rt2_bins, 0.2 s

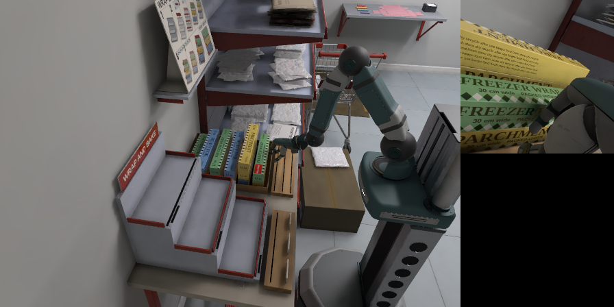R 496 -167 920, 35 9 -93, 73 -65 21, 8, tips 15 30 124, 15 63 126, 7 44 74. Base. Camera 472 986 1845, 15 -77 -62, -98 -19 -1

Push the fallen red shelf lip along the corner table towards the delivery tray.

0 130 128 116 128 128 128 233 128 128 128 128 128 128 128 128 128 128 128 128
